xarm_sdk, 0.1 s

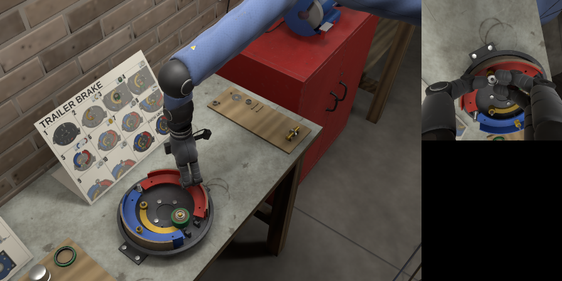R 834 -83 99, -4 6 -100, -63 77 8, 9, tips 0 -18 159, 15 14 161, -15 13 161. Base. Camera 519 645 1140, 21 -63 -74, -95 -30 -1
arm.set_servo_cartesian([834.4, -83.3, 98.6, 175.7, 0.4, -140.6])
arm.set_gripper_position(51)
arm.move_thumb(0.0, -17.7, 158.5)
arm.move_index(15.2, 14.4, 160.5)
arm.move_middle(-15.2, 13.4, 160.7)
base.move(0.0, 0.0, 0.0)

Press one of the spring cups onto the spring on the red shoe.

arm.set_servo_cartesian([835.3, -83.3, 96.6, 175.7, 0.4, -140.6])
arm.set_gripper_position(0)
arm.move_thumb(0.0, -7.7, 153.4)
arm.move_index(15.2, 4.5, 154.7)
arm.move_middle(-15.2, 4.4, 154.9)
